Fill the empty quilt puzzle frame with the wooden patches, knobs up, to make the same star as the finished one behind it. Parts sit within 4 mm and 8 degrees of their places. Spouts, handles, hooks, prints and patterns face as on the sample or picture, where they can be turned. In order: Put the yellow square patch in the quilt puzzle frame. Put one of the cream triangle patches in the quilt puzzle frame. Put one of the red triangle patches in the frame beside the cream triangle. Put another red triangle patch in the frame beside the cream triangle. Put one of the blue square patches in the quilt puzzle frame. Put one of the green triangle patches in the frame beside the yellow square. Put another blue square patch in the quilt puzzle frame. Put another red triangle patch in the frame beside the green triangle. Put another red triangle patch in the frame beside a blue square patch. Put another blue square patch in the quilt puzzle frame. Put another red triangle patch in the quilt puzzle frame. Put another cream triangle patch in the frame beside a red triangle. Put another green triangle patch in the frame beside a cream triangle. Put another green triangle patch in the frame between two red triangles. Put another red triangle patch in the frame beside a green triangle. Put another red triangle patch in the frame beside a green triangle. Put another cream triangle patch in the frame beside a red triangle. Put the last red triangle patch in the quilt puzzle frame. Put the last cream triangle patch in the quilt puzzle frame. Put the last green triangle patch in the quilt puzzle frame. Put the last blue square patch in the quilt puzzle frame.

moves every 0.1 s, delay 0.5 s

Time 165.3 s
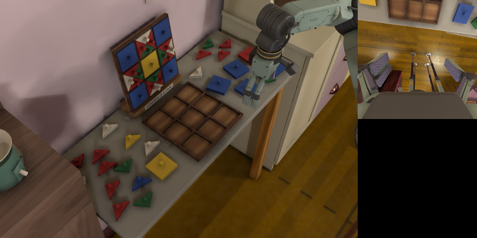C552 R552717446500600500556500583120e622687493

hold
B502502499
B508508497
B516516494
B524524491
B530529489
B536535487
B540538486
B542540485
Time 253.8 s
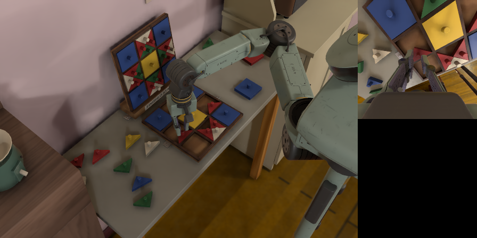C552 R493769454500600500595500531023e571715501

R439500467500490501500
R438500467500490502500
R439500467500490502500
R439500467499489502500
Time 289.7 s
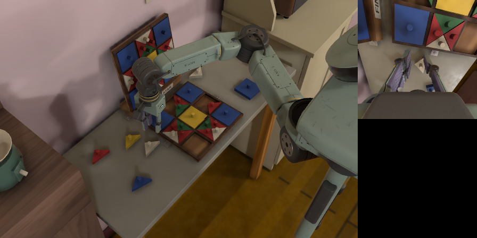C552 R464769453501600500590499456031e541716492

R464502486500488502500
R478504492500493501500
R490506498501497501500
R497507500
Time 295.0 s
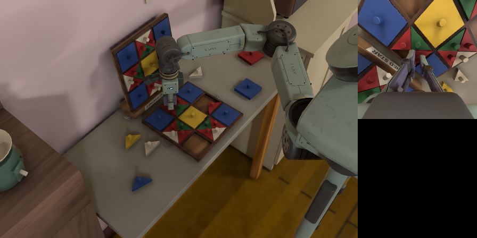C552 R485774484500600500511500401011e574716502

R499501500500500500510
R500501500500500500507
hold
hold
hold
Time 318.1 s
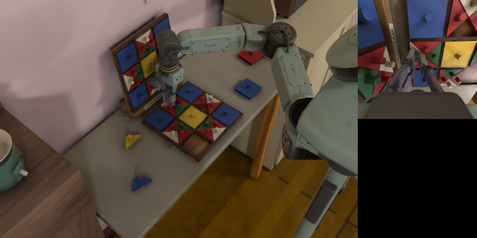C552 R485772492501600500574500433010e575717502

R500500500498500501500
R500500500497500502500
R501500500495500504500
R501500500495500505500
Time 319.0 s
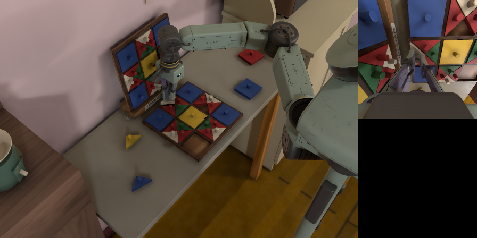C552 R485770492497600496574500433010e578719503

hold
hold
R500501500
R500503499
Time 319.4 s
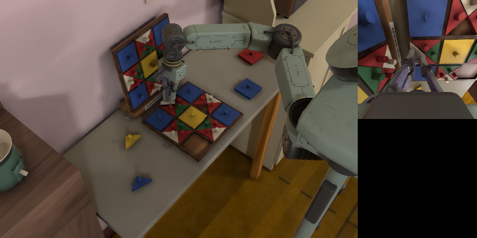C552 R485770492494600493574500433010e579720503

R500505499
R500505500
R500505500
R500505500
R500505500
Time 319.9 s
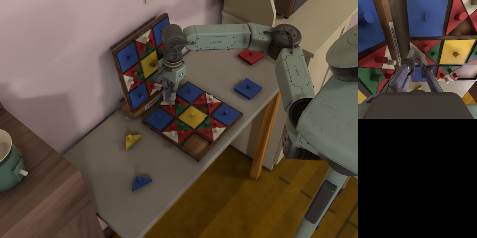C552 R485771492494600493574500433010e579720503

R500505500
R500504500
hold
R500501500
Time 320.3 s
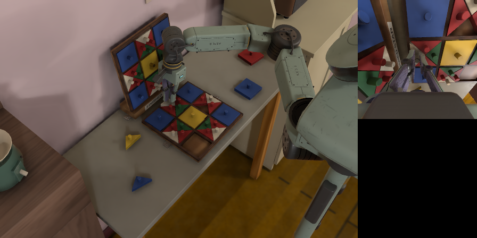C552 R485773492494600493574500433010e579721503

hold
hold
R500501500500500500510
R500501500500500500508
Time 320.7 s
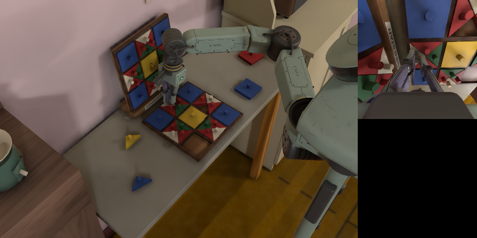C552 R485775492494600493574500433010e579722503

hold
hold
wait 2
R500495500
R500490500
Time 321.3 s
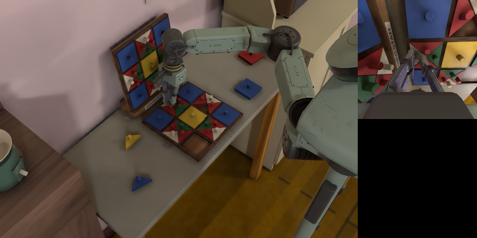C552 R485775492494600493574500433018e579722503

R500485501
R503484504500500500512
R510489512500499500500
R519495523501497500500
R528499536502496500500
R535500546502495499500
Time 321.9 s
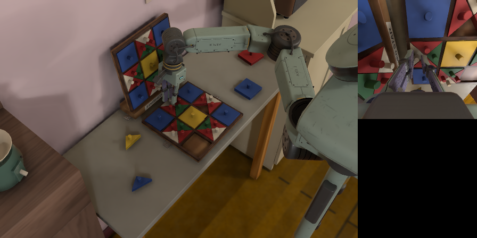C552 R485772492494600493574500433018e579721503

R538500553502495499500
R536500554502495499500
R533500557503495499500
R532501561503494499500
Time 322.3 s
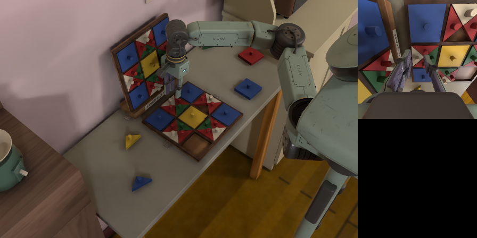C552 R491769499494600494576501435030e586720503

R529501564503494500500
R526500566503494500500
R522499568503495499500
R519500568503495499500
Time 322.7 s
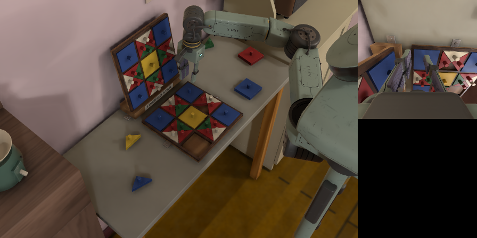C552 R506768520495600496580502441030e597721502

R515500565503495499500
R513500561504495499500
R508501544
R505504526503498500500
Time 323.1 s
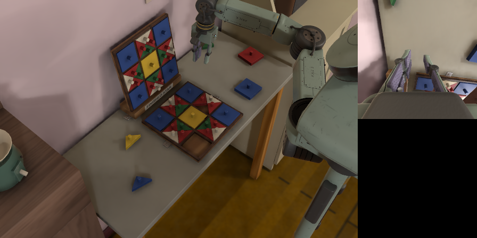C552 R517769547496600499585503448030e596721502

R501505512
R499506505
hold
hold
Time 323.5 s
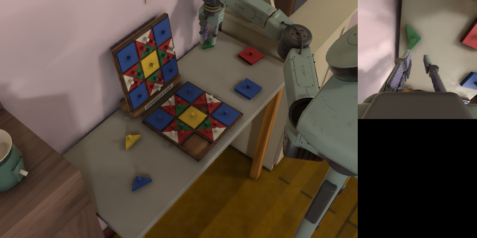C552 R524769572497600501589503454030e582721503

hold
R500507499
R500513499
R500516499
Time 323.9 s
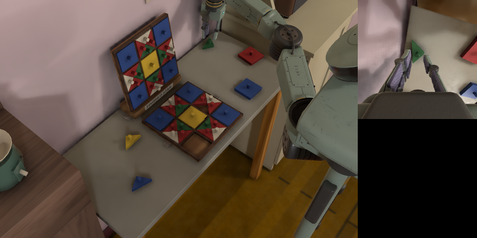C552 R525771577497600502589504455030e580722503

R499511500500500500470
R500506500
hold
hold
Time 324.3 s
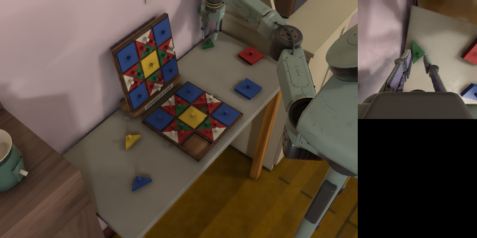C552 R525773577497600503589504455030e581723503

hold
hold
hold
hold
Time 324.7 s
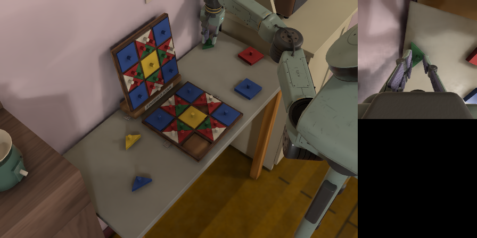C552 R525777577497600503589504455019e582724503

hold
R500495500
R499488499
R499477493500497500500
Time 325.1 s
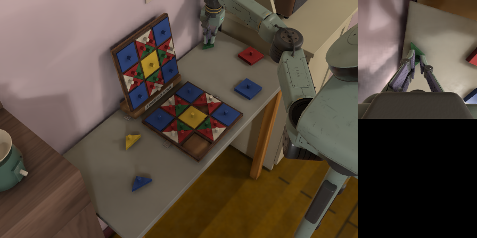C552 R525777577497600503589504455011e582724503

R498471484500493499500
R497475466500485499500
R495486448499478499500
R494495433499472499500
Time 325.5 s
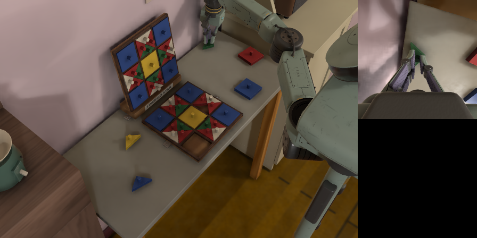C552 R525775577497600503589504455010e582723503

R492498427499469500500
R492500424498467500500e530506495
R492501425498468499500e521507496
R492501423498467499500
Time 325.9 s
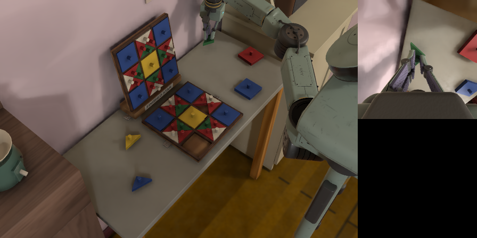C552 R524766567497600503595503468010e592719502

R492501424498467499500
R492500424498467500500
R492501425498468500500
R493501433498472500500
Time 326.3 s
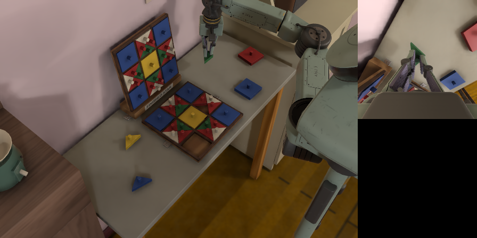C552 R521765538497600502599503511010e605720500

R494501446499477500500
R496505466499485500500
R497511483499492500500
R498514494
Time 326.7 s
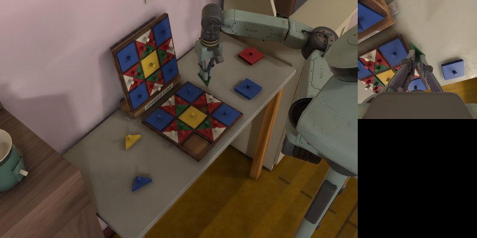C552 R517765507497600500584502554010e608721499

R499512498
R500507499
hold
hold
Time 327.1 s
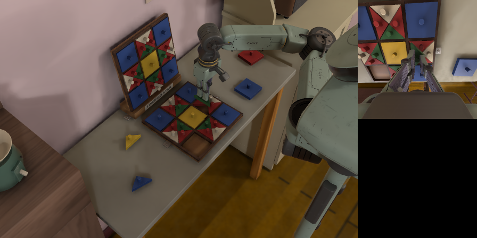C552 R516766488498600499566502575010e605722500

hold
R499501501500502500500
R499503501500504500500
R499505501
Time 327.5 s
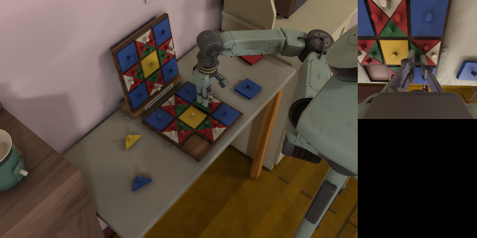C552 R515770487497600498565503576010e605724500

R500505500
R500506500
R500506500
R500506500
R500506500
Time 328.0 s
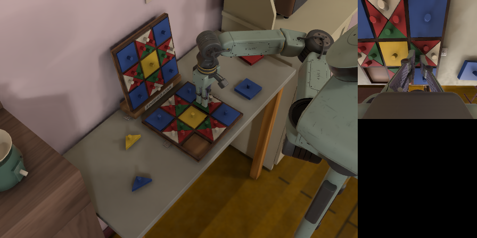C552 R515771487497600499567503574010e605725500

hold
R500502500
hold
hold
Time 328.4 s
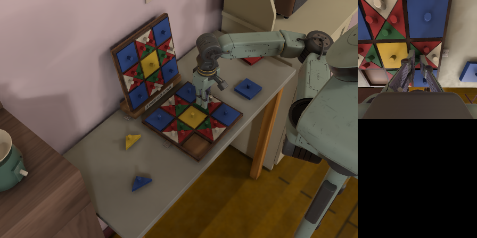C552 R515774487497600499567503574010e605726501

R500500500
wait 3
R500500500500500500510
R500500500500500500508
hold
hold
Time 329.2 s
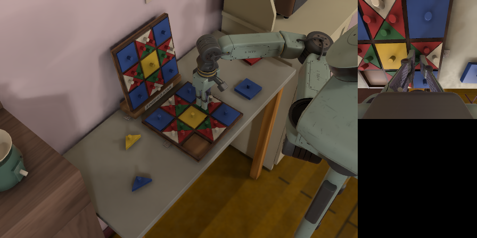C552 R515774487497600499567503574010e606726500

hold
hold
R500496500
R500492500
R501487500500501500500
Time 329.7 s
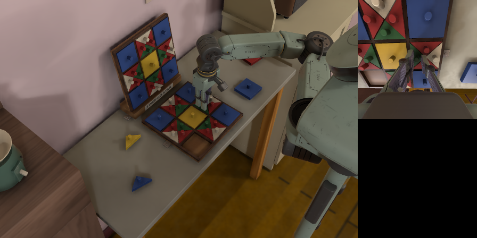C552 R515774487497600499567503574018e606726500

R504485502500502500512
R514488508500505500500
R525495515500509500500
R541499523500514499500
R551500529500518498500e550493478
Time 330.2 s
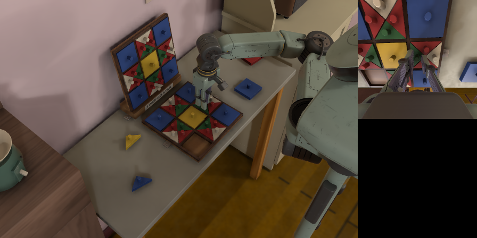C552 R515772487497600499567503574018e605725500

R558500534500521498500e556483470
R559500534500522499500e551488468
R555500531500520499500e541496471
R549501528501517499500
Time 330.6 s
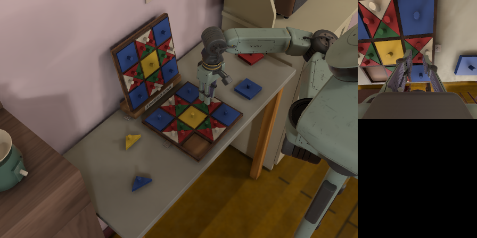C552 R522769491497600499574503567031e615724497

R534502520501512498500
R520504512500507499500
R508506505500503499500
R503506501
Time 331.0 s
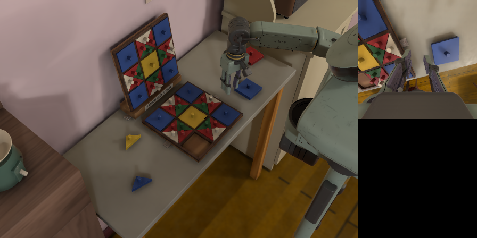C552 R546768505498600499590502543030e636720485

R500504500
hold
hold
hold
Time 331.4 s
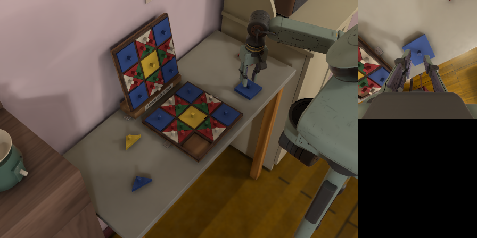C552 R558770512499600500596501528030e643721479

R499507500
R499513500
R500515499
R500512499500500500470
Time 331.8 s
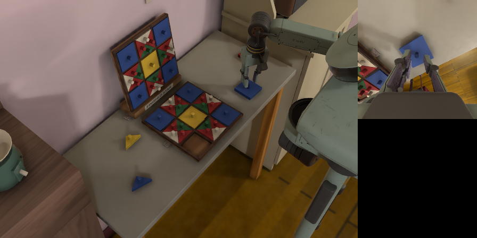C552 R559771512500600500596500528030e643721480

R500506500
R500502500
hold
hold
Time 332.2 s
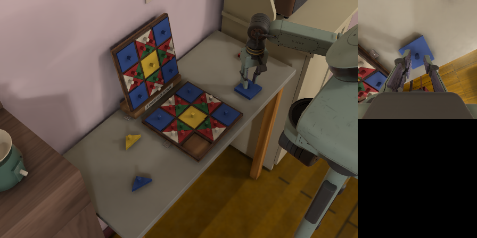C552 R558774512500600500596500528030e643723480

hold
hold
hold
R500499500
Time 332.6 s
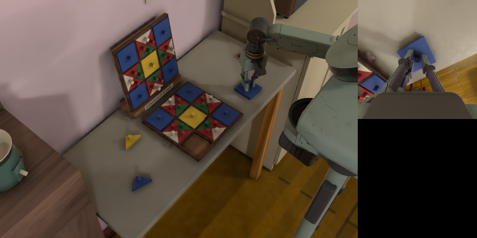C552 R559777512500600500596500528012e643724480

R500496500
R500490500
R497480497
R493472491
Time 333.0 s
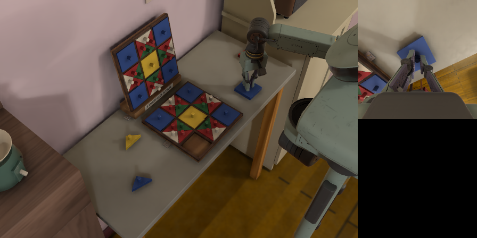C552 R559777512500600500596500528011e643724480

R484474479
R474483467500499500500
R466493456
R461498448500498500500
